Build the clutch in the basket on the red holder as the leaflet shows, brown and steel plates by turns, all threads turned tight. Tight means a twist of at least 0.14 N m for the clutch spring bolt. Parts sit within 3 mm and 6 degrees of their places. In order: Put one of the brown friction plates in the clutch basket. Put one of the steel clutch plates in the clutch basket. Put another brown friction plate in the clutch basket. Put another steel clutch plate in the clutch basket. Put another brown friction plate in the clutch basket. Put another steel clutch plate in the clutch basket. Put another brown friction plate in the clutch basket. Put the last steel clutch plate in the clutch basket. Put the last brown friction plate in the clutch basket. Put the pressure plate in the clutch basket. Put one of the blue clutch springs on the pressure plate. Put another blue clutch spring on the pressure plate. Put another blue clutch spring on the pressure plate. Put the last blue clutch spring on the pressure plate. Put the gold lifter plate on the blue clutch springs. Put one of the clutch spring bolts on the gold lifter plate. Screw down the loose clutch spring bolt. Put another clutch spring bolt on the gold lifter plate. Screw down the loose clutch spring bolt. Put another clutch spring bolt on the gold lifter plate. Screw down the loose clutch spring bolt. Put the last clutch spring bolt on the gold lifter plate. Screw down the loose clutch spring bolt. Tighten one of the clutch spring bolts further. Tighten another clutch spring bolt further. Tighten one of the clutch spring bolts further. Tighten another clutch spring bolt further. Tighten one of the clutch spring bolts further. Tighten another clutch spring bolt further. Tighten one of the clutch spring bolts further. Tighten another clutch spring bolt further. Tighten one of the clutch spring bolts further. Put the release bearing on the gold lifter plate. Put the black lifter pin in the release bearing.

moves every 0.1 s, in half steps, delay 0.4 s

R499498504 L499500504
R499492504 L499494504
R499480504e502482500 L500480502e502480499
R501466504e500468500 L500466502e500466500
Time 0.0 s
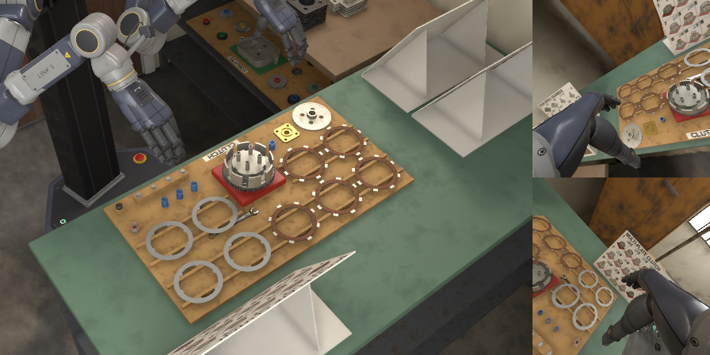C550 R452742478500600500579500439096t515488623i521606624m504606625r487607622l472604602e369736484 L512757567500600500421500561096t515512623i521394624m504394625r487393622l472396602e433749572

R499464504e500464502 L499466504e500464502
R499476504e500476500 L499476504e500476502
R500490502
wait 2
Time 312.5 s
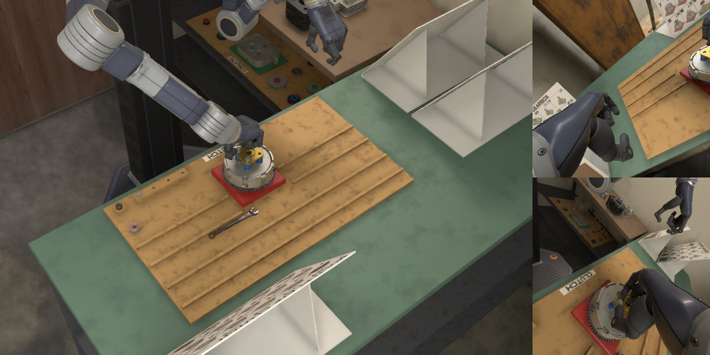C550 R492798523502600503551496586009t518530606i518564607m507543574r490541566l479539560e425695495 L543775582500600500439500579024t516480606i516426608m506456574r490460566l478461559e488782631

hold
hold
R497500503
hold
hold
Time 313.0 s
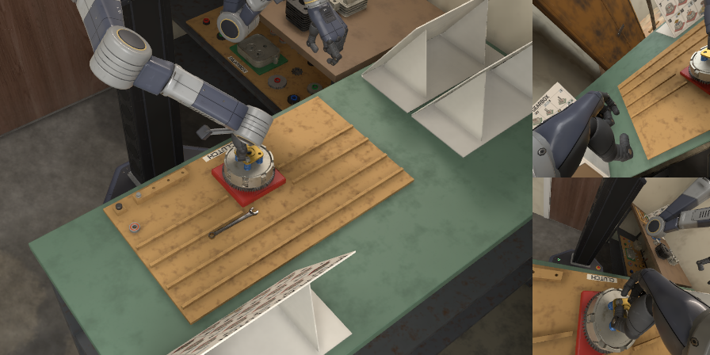C550 R492798523500600503485497599009t518530606i518564607m507543574r490541566l479539560e436707498 L543775582500600499439500579024t516480606i516426608m506456574r490460566l478461559e488783630

hold
R497500503
hold
hold
R500498502
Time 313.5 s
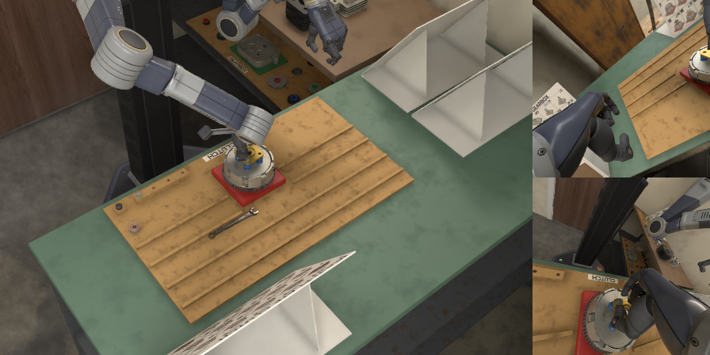C550 R492798523500600503484497599009t518530606i518564607m507543574r490541566l479539560e436707498 L543775582500600500439500579024t516480606i516426608m506456574r490460566l478461559e488782630

hold
Rt500505500i500496500
hold
Ri500495500
R498498500500502500500t500499500i501495500
R498498501500506500500t500497500i501495500
R498500501500510500500i501495500
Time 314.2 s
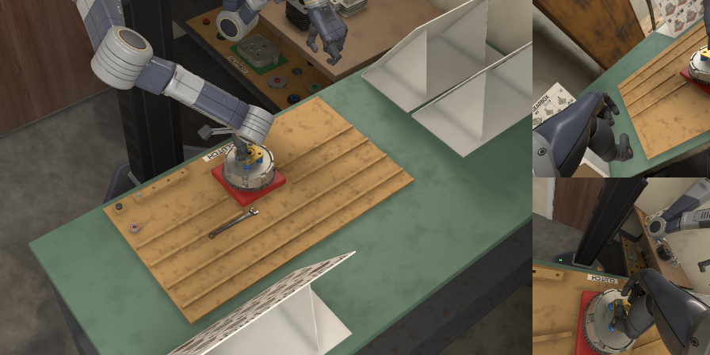C550 R492798524500600503484497599008t518530606i518564607m507543574r490541566l479539560e436707498 L543775582500600500439500579024t516480606i516426608m506456574r490460566l478461559e488782630

R498500500500524500500i500495500
R499498498500548500500t500500499i500498500
R499498498500564500500t500503499i500498499m500501499
R499500496500570500500t501506498i501496497m500500497r500500497l500500498
R499500496500570500500t501508497i502493495m500500497
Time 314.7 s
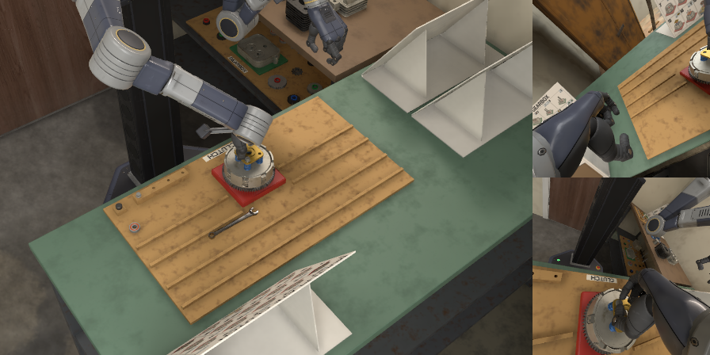C550 R492798524500600503489497599003t518532606i519555608m507543574r490541566l479539560e435707497 L543775582500600500439500579024t516480606i516426608m506456574r490460566l478461559e488782630

R499500498500570500500m500500497r500500497l501500497
R496500499500570500500t500508496i501490494m500500497r500500497
R496500499500570500500m500500497l501501498
R496500499498570500500m500500497r500500497l500500498
R496500499498570500500m500500497l500500498
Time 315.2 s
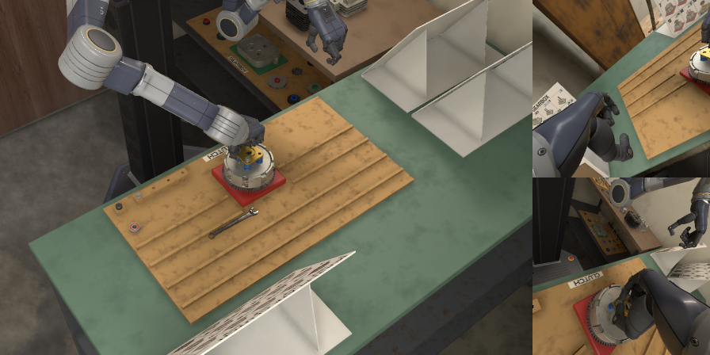C550 R492798523501600503544497590000t518534606i519555608m507543572r490541564l479540558e421703493 L543775582500600500439500579024t516480606i516426608m506456574r490460566l478461559e488782630

R496500501500568500500m500500497r500501497l500500498
R496500501500568500500
R496500501500570500500m500501497r500501497l500501498
R498500501500570500500e548482516
R498500501500570500500e530510505
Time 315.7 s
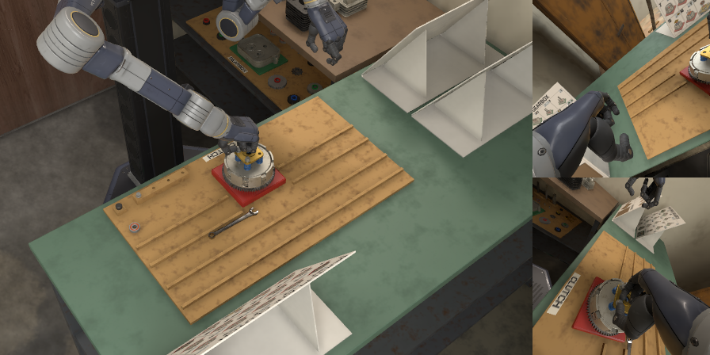C550 R492798523503600501590497543000t518534606i518556609m507544567r490540560l479540554e416692494 L543775582500600500439500579024t516480606i516426608m506456574r490460566l478461559e488782630

R498500501498570500500m500501499r500501499l500501499e516532494
R496500501498568500500e503556486
R495500503500568502500e497580485
R495500503500568502500e497592487
R495500503500568500500
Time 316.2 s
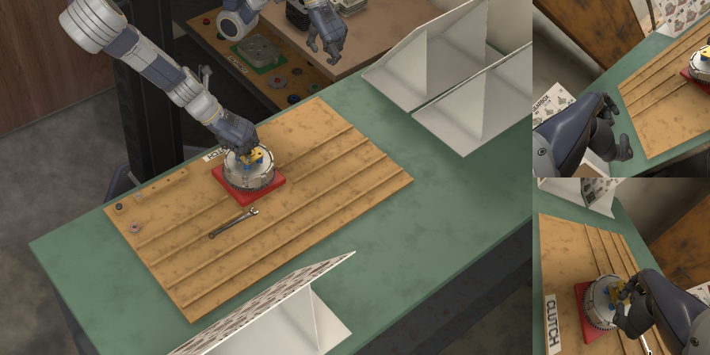C550 R492798522504600500598496479001t518534606i518556609m507544563r490542557l478541552e427686498 L543775582500600500439500579024t516480606i516426608m506456574r490460566l478461559e488782630

R495500505500570500500
R497500505500570500500e549550518
R497500505500568500500
R499500506500568500500
R499500506502570500500e547530526
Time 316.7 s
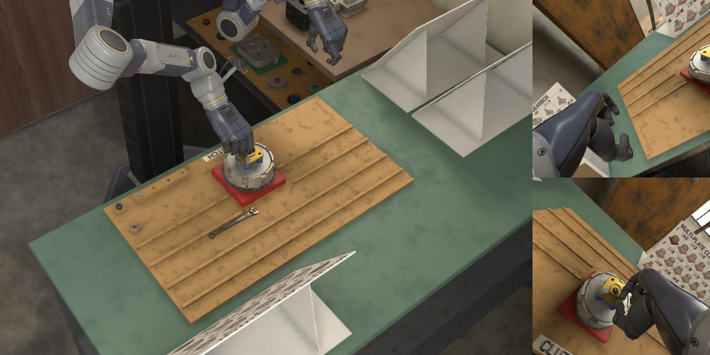C550 R491798522503600497564496423001t518535606i519556609m507545562r490542556l478542551e428706495 L543775582500600500439500579024t516480606i516426608m506456574r490460566l478461559e488782630

R499500506500570500500
R501500506500568500500e535532525
R501500506500568500500
R501500506500568500500
R501500504500568500500e520522519
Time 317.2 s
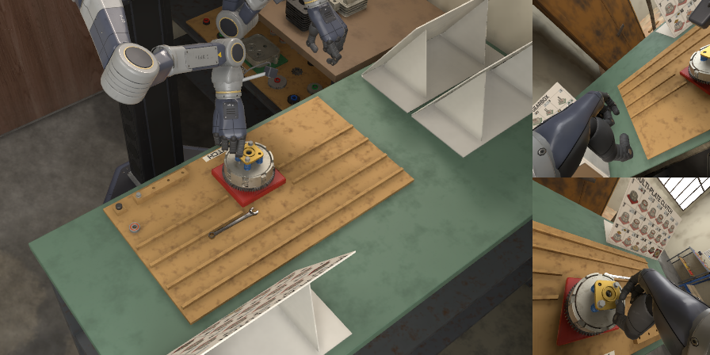C550 R490798522500600497503497400000t518535606i519555609m507545562r490542556l478542551e440718500 L543775582500600500439500579024t516480606i516426608m506456574r490460566l478461559e488782630

R501500504500570498500e527498517
R501500504500570498500e528482513
R501500502500552500500
R500498502500524500500
hold
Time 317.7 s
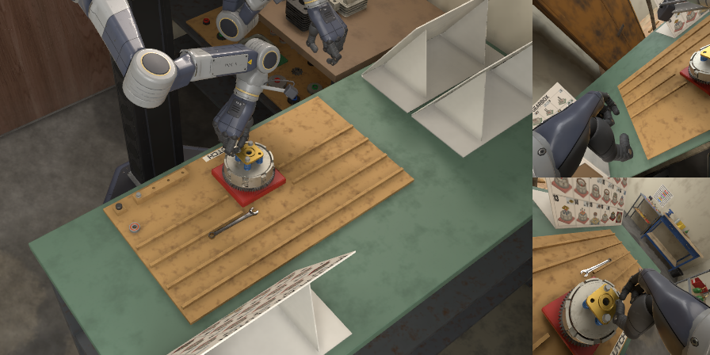C550 R490798523497600497447496416000t518535606i519555609m507545562r490542556l478542551e447726507 L543775582500600500439500579024t516480606i516426608m506456574r490460566l478461559e488782630

hold
hold
hold
Rt500503499i501494497
Rt499500500i500499500
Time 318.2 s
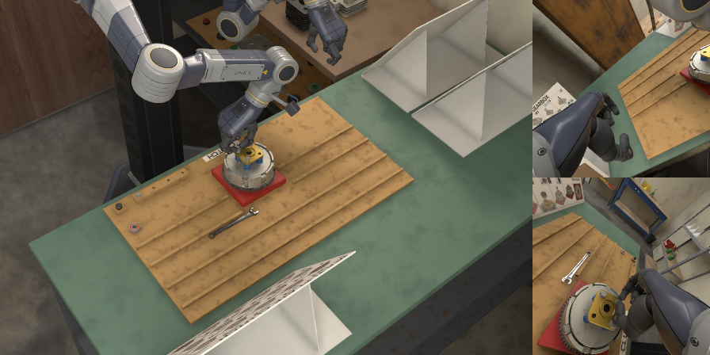C550 R490798523497600498415496447000t518535606i519555609m507545562r490542556l478542551e451725508 L543775582500600500439500579024t516480606i516426608m506456574r490460566l478461559e488782630

Rt500498500i500502500
R500500502t500497501i500503500
Rt501495501i500505500
Rt500495501i499508500m500499503r500499502l500499501
Rt500499500i499506499m500499506r500497503l500500503
Ri499503499r500499506l500499504
Rm500500506r500499504l501497504
Rm500500505r500500503l501498505
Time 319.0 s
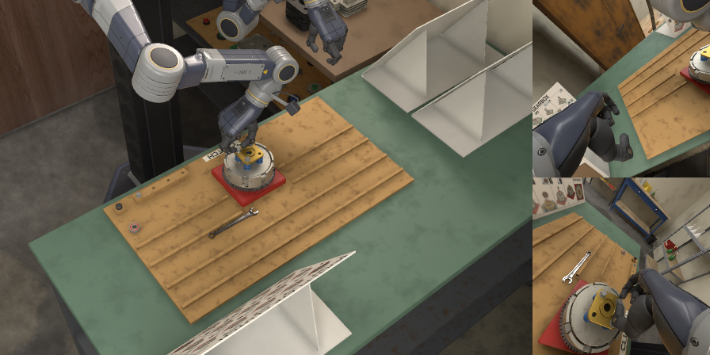C550 R491798524497600498416497447005t518532606i519558609m507545562r490542556l478542551e451725509 L543775582500600499439500579024t516480606i516426608m506456574r490460566l478461559e488782630

Rm499499505r500500502
Rr500500502
Rt499499500r500500502l500500501
Rr500500502l500500501
Rr500500502
